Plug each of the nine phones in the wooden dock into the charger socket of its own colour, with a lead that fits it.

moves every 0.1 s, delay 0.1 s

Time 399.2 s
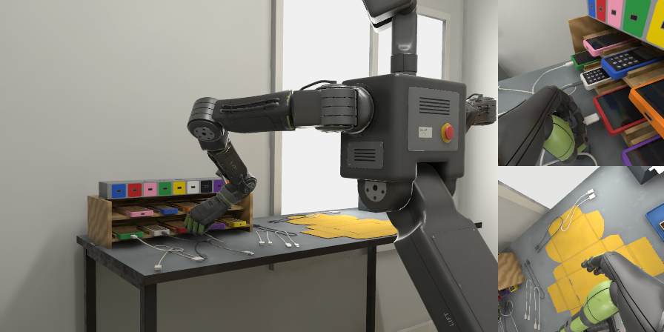C503 R620510698428542444494577564096t515488623i521606624m504606625r487607622l472604602e694475641 L465572612474589537582500557000t518461606i519450607m507456570r490460562l479461556e480488550

L496500508t500494497i501506496m500500497r500500497l500500498
L495498510t501493497i502507496m500500497l500500498
L493497511t501492496m500500497r500499497l500499498
L492498512t501491496i502508495m500500497
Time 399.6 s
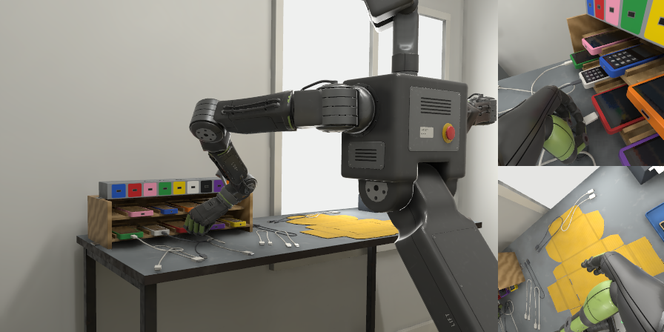C503 R620510698428542444494576564096t515488623i521606624m504606625r487607622l472604602e694474642 L465573613474589537582500557000t518460605i519450607m507456566r491460559l479461553e480489552

L493498512t501490495i502510495l500499499
Lm500499498r499499499l500499499
L495498512i502510495
Lr499499499l500499499
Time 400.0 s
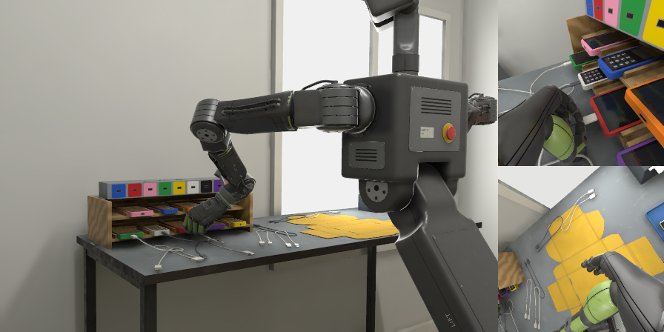C503 R620510697428542444494576564096t515488623i521606624m504606625r487607622l472604602e694474642 L464573613474589536582500558000t517459605i519449606m507455563r490459557l478459551e480489552

Lr500499499
Lr500498499
L497497508
L499497504
L500498501
L501498499t502492495
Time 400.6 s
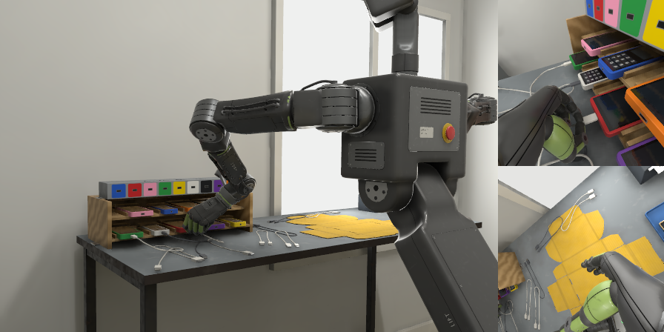C503 R620510698428542444495576564096t515488623i521606624m504606625r487607622l472604602e694474642 L464573613474589537582500557000t517459605i519449607m507455563r490457556l478458551e480488551

L501498499t502496497i501505497m500500502r500501502l500501501
Lt501504501i499495500m500501504r500501504l501501503
Lt501509501i498488501m499501509r500504507l501502507
Lt501511502i499487501m500501506r500502508l500501505
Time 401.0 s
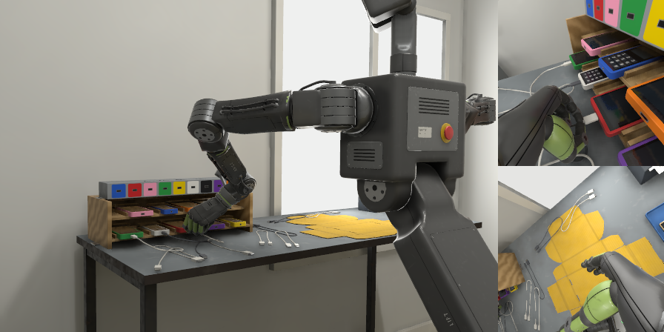C503 R620510698428542444495577564096t515488623i521606624m504606625r487607622l472604602e694475641 L464573613474589537582500557000t517460605i519448607m507456565r490458558l478459552e480488551

Lt501508500i499490500m500500503r500501505
Lt500503500i499495500m500500502r500499503l500500502
Li499500500m500500504
L500499498i500502500r500500501
